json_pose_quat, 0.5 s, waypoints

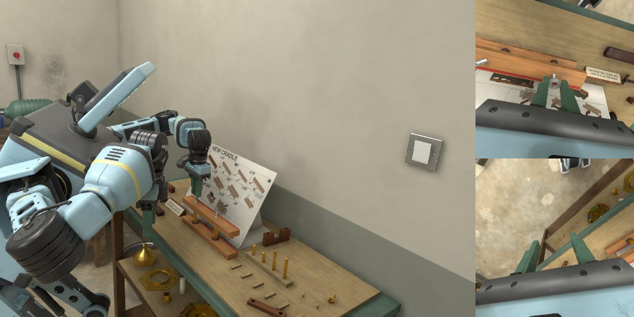R 358 -301 1038, 0 0 -100, 1 100 0, 57. L 483 138 941, -1 2 -100, -51 86 2, 22. Base. Camera 451 -1131 1487, 13 94 -30, 99 -12 7
{"right": {"position": [0.358, -0.301, 1.038], "rotation": [0.001, 0.005, 1.000, 0.002], "gripper": 0.057}, "left": {"position": [0.483, 0.138, 0.941], "rotation": [0.002, 0.263, -0.965, -0.011], "gripper": 0.022}, "base": [0.000, 0.000, 0.000]}

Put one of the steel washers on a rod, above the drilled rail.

{"right": {"position": [0.357, -0.301, 1.037], "rotation": [0.000, 0.006, 1.000, 0.000]}, "left": {"position": [0.483, 0.136, 0.915], "rotation": [0.002, 0.263, -0.965, -0.012], "gripper": 0.019}}
